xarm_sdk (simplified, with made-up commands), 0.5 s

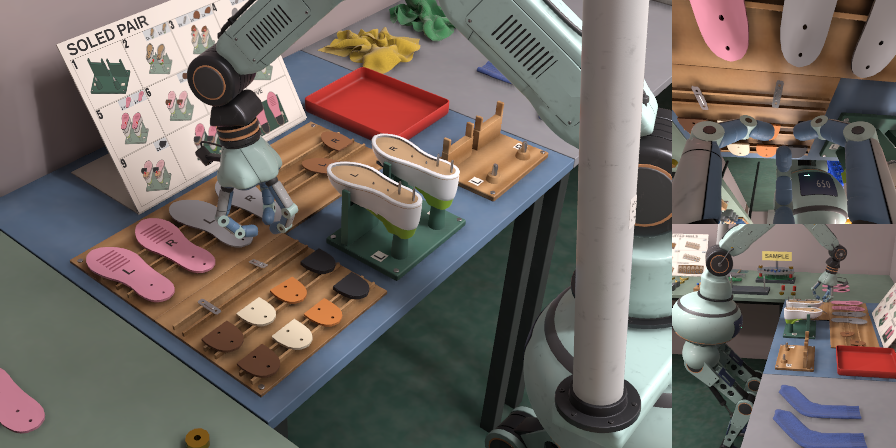R 432 174 73, -25 -3 -97, -40 -91 13, 24, tips 0 -20 132, 17 10 133, -17 10 132. Base. Camera -300 861 849, 52 -60 -61, -75 -66 1
arm.set_servo_cartesian([432.1, 174.1, 73.3, 172.3, 12.3, -25.3])
arm.set_gripper_position(143)
arm.move_thumb(0.0, -20.3, 132.3)
arm.move_index(17.1, 10.2, 132.8)
arm.move_middle(-17.1, 9.6, 132.5)
base.move(0.0, 0.0, 0.0)

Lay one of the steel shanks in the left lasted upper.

arm.set_servo_cartesian([437.0, 185.4, 34.7, 169.1, 11.3, -38.7])
arm.set_gripper_position(147)
arm.move_thumb(0.0, -20.5, 132.4)
arm.move_index(17.5, 10.5, 133.0)
arm.move_middle(-17.4, 9.9, 132.7)
base.move(-0.2, -0.1, 0.0)
